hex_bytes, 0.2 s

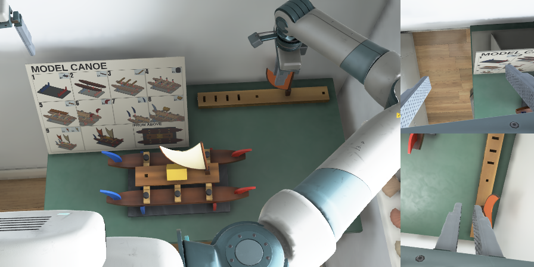R 211 1117 673, 2 100 1, -6 -1 100, 20. L -479 1003 671, 0 100 0, 99 0 15, 128. Base. Camera 1362, 0 91 41, 100 0 0

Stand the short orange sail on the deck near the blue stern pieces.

6939648BB7FF879801D8E802805800800800800000800800800
